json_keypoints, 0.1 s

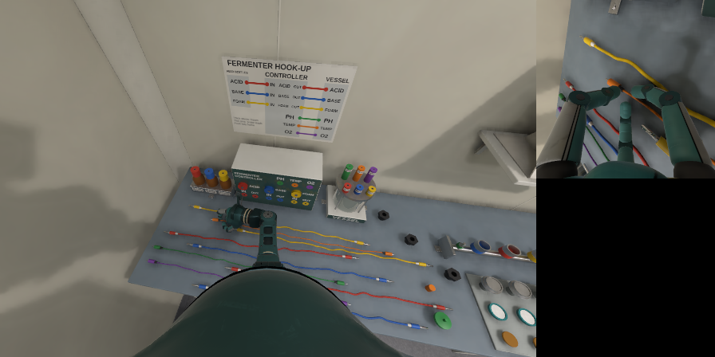R 518 190 25, 23 63 -74, -26 -70 -67, 20, tips 0 -18 152, 16 9 153, -16 9 152. Base. Camera 105 0 850, 61 -1 -79, -1 -100 0
{"arm": {"points": [489.5, 115.0, 114.7, 522.8, 204.1, 38.8, 512.4, 176.2, 12.1], "thumb": [0.0, -18.2, 152.2], "index": [16.1, 9.3, 152.6], "middle": [-15.6, 9.0, 152.0]}, "base": [0.0, 0.0, 0.000]}

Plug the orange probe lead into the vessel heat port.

{"arm": {"points": [492.8, 121.8, 106.6, 526.4, 210.7, 30.7, 516.1, 183.0, 4.1], "index": [15.7, 8.9, 151.9], "middle": [-15.9, 9.1, 152.2]}}
